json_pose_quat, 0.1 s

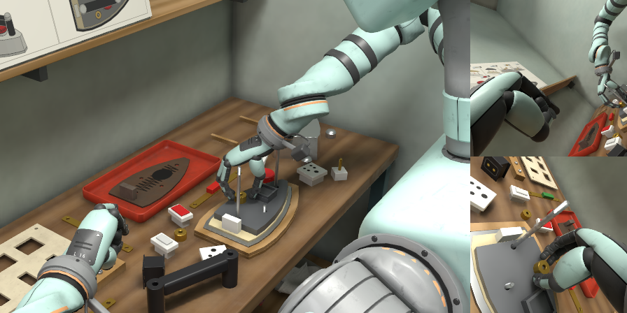R 481 -190 50, -1 -2 -100, 86 50 -2, 23, tips 13 22 104, 20 57 105, 5 57 105. L 450 131 166, 33 -78 -53, -20 49 -85, 0, tips 18 -37 67, 15 -39 104, 5 -37 62. Base. Camera -43 596 650, 49 -72 -49, -82 -58 3
{"right": {"position": [0.481, -0.190, 0.050], "rotation": [0.001, 0.498, 0.867, -0.009], "gripper": 0.023, "thumb": [0.013, 0.022, 0.104], "index": [0.020, 0.057, 0.105], "middle": [0.005, 0.057, 0.105]}, "left": {"position": [0.450, 0.131, 0.166], "rotation": [0.098, -0.174, 0.856, -0.477], "gripper": 0.000, "thumb": [0.018, -0.037, 0.067], "index": [0.015, -0.039, 0.104], "middle": [0.005, -0.037, 0.062]}, "base": [0.000, 0.000, 0.000]}

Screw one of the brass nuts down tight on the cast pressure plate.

{"right": {"position": [0.484, -0.190, 0.048], "rotation": [-0.003, 0.420, 0.908, -0.002], "thumb": [0.012, 0.022, 0.105]}, "left": {"position": [0.451, 0.131, 0.166], "index": [0.015, -0.039, 0.105], "middle": [0.005, -0.036, 0.062]}}
